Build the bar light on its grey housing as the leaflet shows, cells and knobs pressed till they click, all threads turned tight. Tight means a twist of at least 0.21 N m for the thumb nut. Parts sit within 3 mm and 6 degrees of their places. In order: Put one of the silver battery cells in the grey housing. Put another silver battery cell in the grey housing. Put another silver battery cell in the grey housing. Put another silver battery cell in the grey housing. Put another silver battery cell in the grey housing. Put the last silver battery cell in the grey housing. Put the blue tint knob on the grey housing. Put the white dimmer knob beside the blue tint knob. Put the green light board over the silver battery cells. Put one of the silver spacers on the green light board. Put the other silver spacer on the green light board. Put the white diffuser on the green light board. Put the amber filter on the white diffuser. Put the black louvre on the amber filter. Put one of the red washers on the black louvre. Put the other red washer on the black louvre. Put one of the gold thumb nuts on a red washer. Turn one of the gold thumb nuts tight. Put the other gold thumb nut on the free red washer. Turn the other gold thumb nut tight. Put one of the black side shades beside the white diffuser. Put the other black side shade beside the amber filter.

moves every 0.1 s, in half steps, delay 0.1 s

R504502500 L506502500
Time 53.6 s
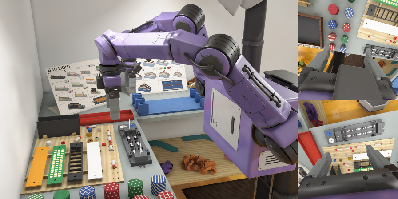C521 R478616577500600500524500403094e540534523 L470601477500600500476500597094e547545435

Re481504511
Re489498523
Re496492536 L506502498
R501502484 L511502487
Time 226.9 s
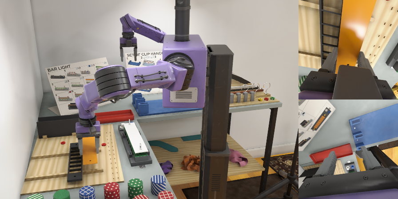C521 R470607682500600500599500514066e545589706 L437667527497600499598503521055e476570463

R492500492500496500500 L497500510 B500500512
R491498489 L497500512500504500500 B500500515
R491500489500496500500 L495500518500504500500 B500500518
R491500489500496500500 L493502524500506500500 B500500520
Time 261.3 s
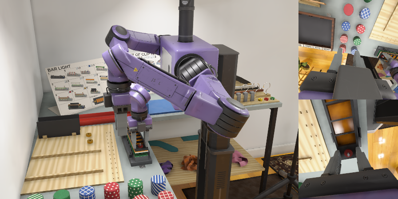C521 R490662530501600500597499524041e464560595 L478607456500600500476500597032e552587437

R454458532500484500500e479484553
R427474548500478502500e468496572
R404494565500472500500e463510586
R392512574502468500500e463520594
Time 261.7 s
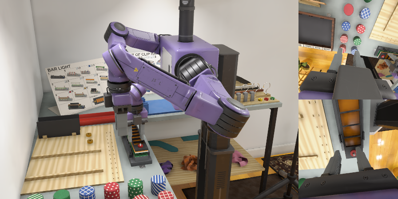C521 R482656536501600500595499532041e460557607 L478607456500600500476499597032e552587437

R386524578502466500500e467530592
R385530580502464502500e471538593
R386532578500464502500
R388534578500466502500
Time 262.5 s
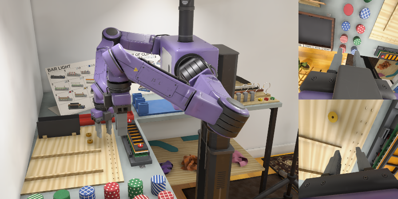C521 R444665561501600500574499567041e453570635 L478607456500600500476500597032e552588437

R412524561500472502500
R437518545500480502500
hold
R485504509
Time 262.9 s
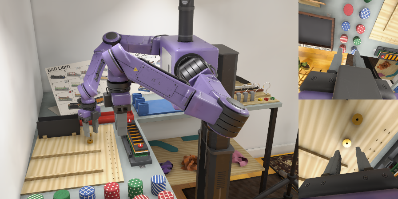C521 R430668570500600500564500577041e453574641 L478607456500600500476500597032e552587437

hold
hold
hold
R500516500
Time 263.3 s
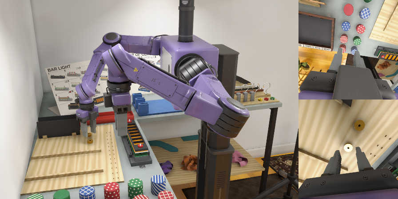C521 R429669571500600500563500578041e453574641 L478607456500600500476500597032e552587437

R502534498
R502550498
R500552500
R500544500
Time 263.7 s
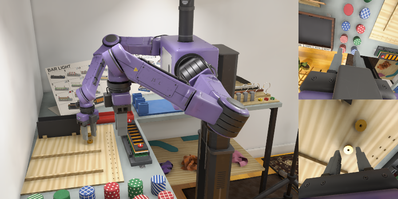C521 R429674571500600500563500578041e453576640 L478607456500600500476500597032e552587437

R500530502e500522498
R502516500
hold
R500502500
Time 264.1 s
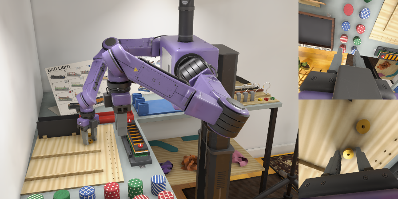C521 R429679571500600500563500578041e452580639 L478607456500600500476500597032e552587437

hold
hold
R500500500500500500460
hold
hold
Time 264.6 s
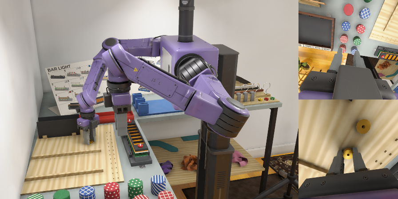C521 R429680571500600500563500578025e452581639 L478607456500600500476500597032e552587437

hold
R500496500
R500488500
R508472496500494500500
R521452487500484500500
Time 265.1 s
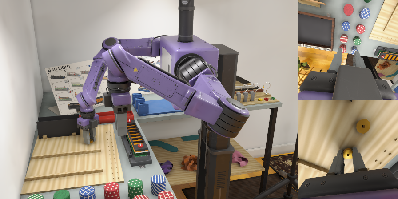C521 R429679571500600500563500578025e452580639 L478607456500600500476500597032e552587437

R542442472500466500500
R564440457500448500500e500470492
R583448444500434498500e499480480
R591456439500426498500e498490470
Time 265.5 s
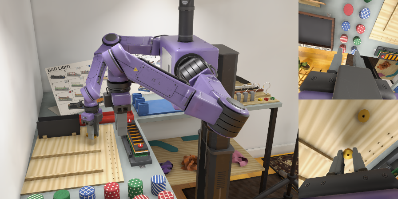C521 R436670566499600500546500589025e452575639 L478607456500600500476500597032e552587437

R596464437500424498500
R596468437500424500500
R596468437500424500500
R596466435500424500500e501498448
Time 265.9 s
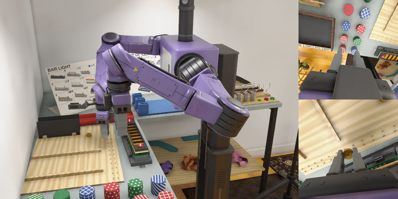C521 R452663556500600500504500600025e452573633 L478607456500600500476500597032e552587437

R596466435500424500500
R596468437500424498500
R596468437500424498500
R596466437500424498500e510504434
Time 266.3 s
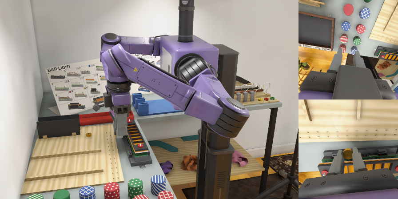C521 R468658545500600501460499592025e453572623 L478607456500600500476500597032e552587437

R596470437498424500500
R593478439498426500500
R581494448498436500500
R560514459500452500500
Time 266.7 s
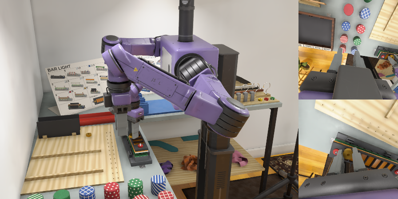C521 R484653535500600500425500566025e455573611 L478607456500600500476500597032e552587437

R537524476500470500500
R519520487
hold
hold
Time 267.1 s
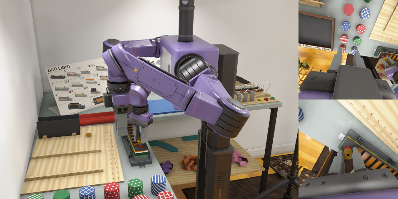C521 R490656531500600500414500552025e457576604 L478607456500600500476500597032e552587437

hold
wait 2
R498504502
R498508502e498516504
R498512500e498516504
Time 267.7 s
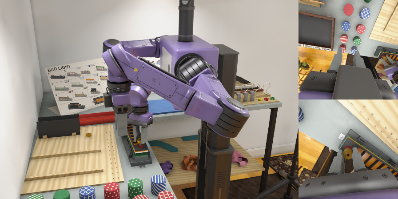C521 R490657531500600500414500552025e457576603 L478607456500600500476500597032e552587437

R498512500e500514500
R498512500
R500500500
hold
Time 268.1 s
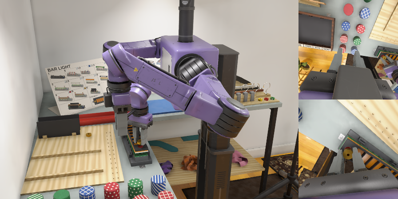C521 R490659531500600500414500552025e457578604 L478607456500600500476500597032e552588437

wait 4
R498500500
R498502498
hold
R500502498
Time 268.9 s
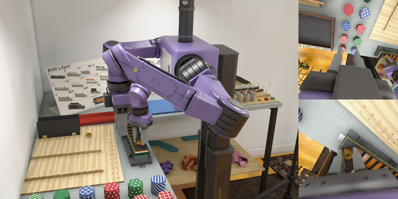C521 R490658531500600500414500552025e457578604 L478607456500600500476500597032e552588437

hold
R502502498
R502502500
hold
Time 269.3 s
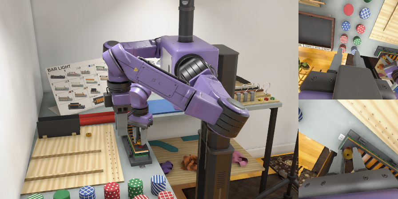C521 R490658530500600500414500552025e457578603 L478607456500600500476500597032e552588437

R502502502
R500500502
R498500502
hold
R496498500
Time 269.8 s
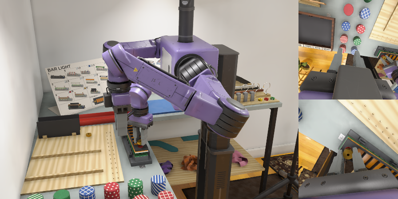C521 R490659531500600500414500552025e457578603 L478607456500600500476500597032e552588437

hold
R498500498
R500500498
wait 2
R500500500
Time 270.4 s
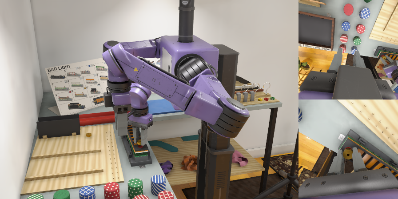C521 R490659530500600500414500552025e457578603 L478607456500600500476500597032e552588437

R500504500
R500508500
hold
hold
hold
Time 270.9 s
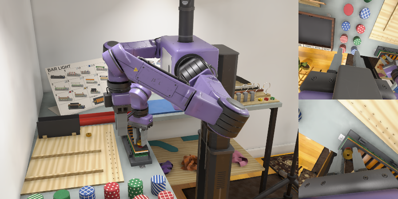C521 R490659530500600500414500552025e457578603 L478607456500600500476500597032e552588437

R498502500498544500500e500492500
R498502500498590500500
R500502500498628500500e507464488
R500502500498640500500
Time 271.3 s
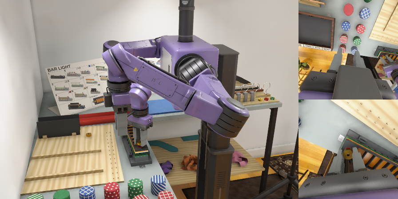C521 R490659530500600500426500567025e457577603 L478607456500600500476500597032e552587437

R500502498498644500500e511458485
R500502498498642500500
R500502498498642500500e515456483
R500502498498642500500
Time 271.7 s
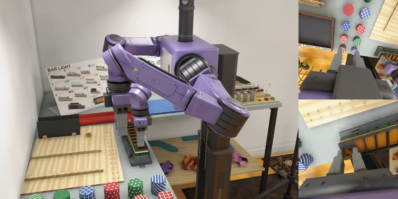C521 R490660530500600500508500600025e460567599 L478607456500600500476500597032e552587437

R500502498498644500500e521454481
R500502498498644500500
R500502498498644500500e527454477
R500502498498642500500e517470487
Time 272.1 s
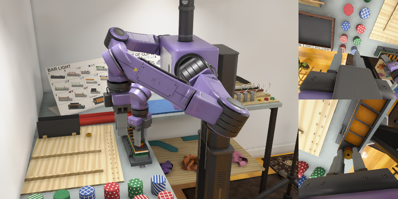C521 R490660530500600500572500569025e463561597 L478607456500600500476500597032e552587437

R500502498498642500500e508488492
R500502498498642500500e502498496
R500502498498642500500e502500496
R500502498500642500500e500502498
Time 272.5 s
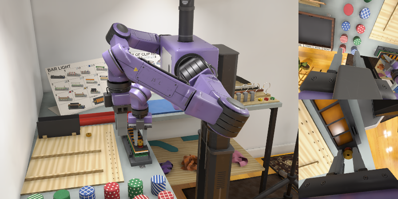C521 R490660531500600500599500484025e465557595 L478607456500600500476500597032e552587437

R500502498500644500500e502500498
R500502498498644500500e500500500
R500502498498644500500e498502502
R500502498498642500500e504492496
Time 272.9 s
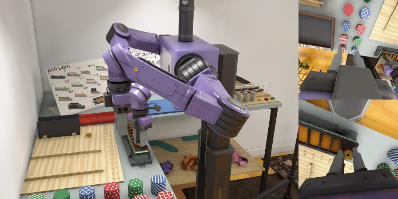C521 R490660531500600500563500422025e465557595 L478607456500600500476500597032e552587437

R500502498498642500500e517476489
R500502498498634500500
R500502498498598500500
hold
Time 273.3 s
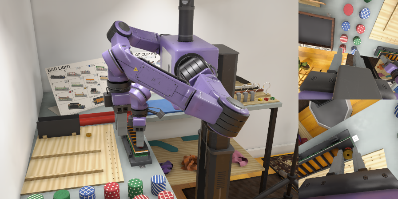C521 R490660531500600500487500401025e467554593 L478607456500600500476500597032e552587437

hold
hold
hold
R500500500500500500500
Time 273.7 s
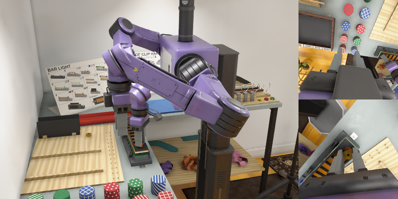C521 R490660531500600500464500407025e470551592 L478607456500600500476500597032e552587437

hold
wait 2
R500500498500452502510
R500502498500406502500e475534515
R500502498500370500500
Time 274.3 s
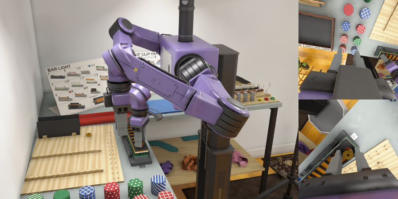C521 R490660530500600500475500403035e469551592 L478607456500600500476500597032e552587437

R500502500500360500500e463556526
R498500502500356500500
R498500502500356500500e471552524
R500500500500356500500e475552523
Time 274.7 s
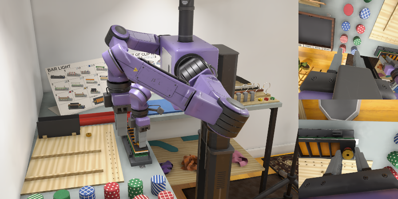C521 R490660530500600500553500415035e464560596 L478607456500600500476500597032e552587437

R500500500502356502500e477556521
R500500500500356502500
R500500502500356502500e485550515
R500500502502356500500
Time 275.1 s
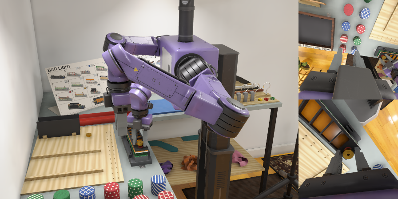C521 R490660530499600500598500482035e460568600 L478607456500600500476500597032e552587437

R500500502502356500500e489546515
R500500500502356500500
R500500500500356500500e493548518
R500500500500356500500
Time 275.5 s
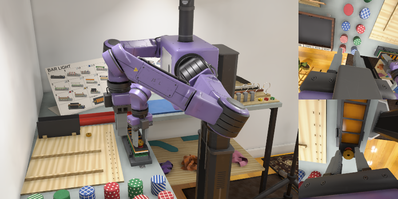C521 R490660530500600500579500561035e458576602 L478607456500600500476500597032e552587437

R500500500500356500500e495546514
R500500500500356502500e497542512
R500500500500356502500e497546516
R500500500500356502500
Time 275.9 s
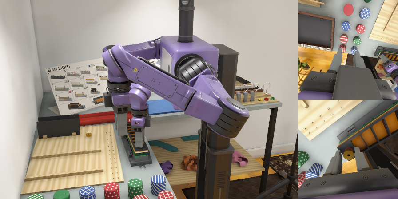C521 R490660530500600500508500600035e457583604 L478607456500600500476500597032e552588437

R500500502500356500500e501540510
R500500502502356500500e501540512
R500500502502356500500
R500500500500356500500e506540506
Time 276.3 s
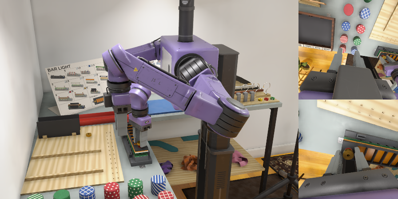C521 R490660530500600500432500573035e457590606 L478607456500600500476500597032e552587437

R500500500500356500500
R500500500500356500500e508540506
R500500500500364500500
R500500500500402500500
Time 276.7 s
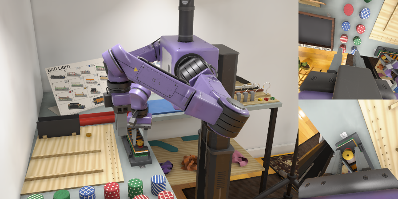C521 R490660530500600500400500499035e458596608 L478607456500600500476500597032e552587437

R500500500
R500500500500482500500
hold
R500500502
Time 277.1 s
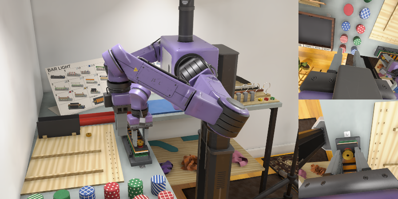C521 R490660530500600500406500467035e458598608 L478607456500600500476500597032e552587437

hold
R500500502500526500485e500500500
R500500500500570500500
R500500500500610500500e496478494
R498500500500634500500
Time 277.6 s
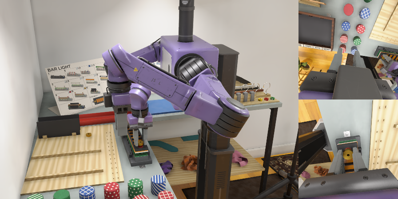C521 R490660530500600500402500479026e458598608 L478607456500600500476500597032e552587437

R498500500500642500500e494468494
R498500500500644502493e494464494
R498500500500644502504
R498500500498644502500e496460492
